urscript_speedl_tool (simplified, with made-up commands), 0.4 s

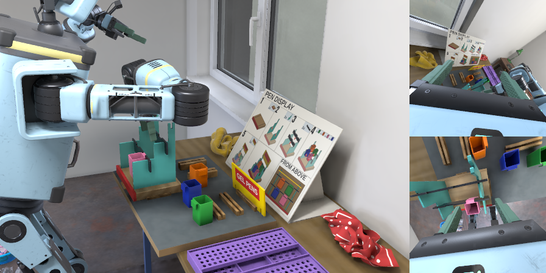R -179 555 1393, 12 98 12, 43 6 -90, 76. L -246 299 1695, 87 31 -37, -23 -40 -89, 110. Base. Camera 804, 0 38 93, 100 -1 0

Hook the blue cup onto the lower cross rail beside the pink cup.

right: speedl(in_tool([0.094, 0.187, 0.025, -0.08, -0.28, -0.05]), a=5)
right: rq_move(78)
left: speedl(in_tool([0.000, 0.000, 0.000, 0.00, 0.00, 0.00]), a=5)
left: rq_move(0)
set_base([0.000, 0.000, 0.000])
